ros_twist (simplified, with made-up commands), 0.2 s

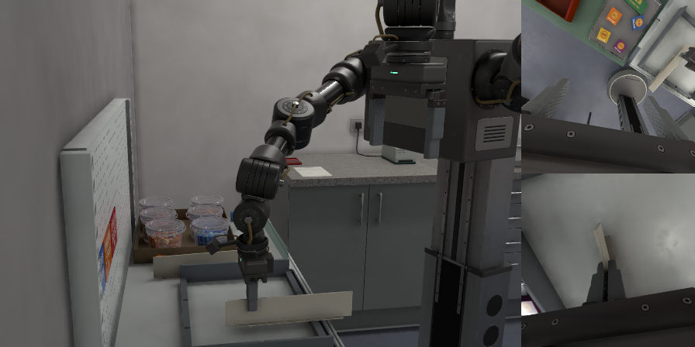R 575 23 62, 0 0 -100, -31 -95 0, 3. L 505 382 471, 0 0 -100, 0 -100 0, 110. Base. Camera 1077 1001 610, -46 -86 -22, -88 47 1

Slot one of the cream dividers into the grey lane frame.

right_twist: {linear: {x: 0.001, y: -0.001, z: -0.043}, angular: {x: 0.00, y: 0.03, z: 0.00}}
right_gripper: {position: 0.000}
left_twist: {linear: {x: 0.000, y: 0.000, z: 0.000}, angular: {x: 0.00, y: 0.00, z: 0.00}}
left_gripper: {position: 0.110}
cmd_vel: {linear: {x: 0.000, y: 0.000}, angular: {z: 0.00}}
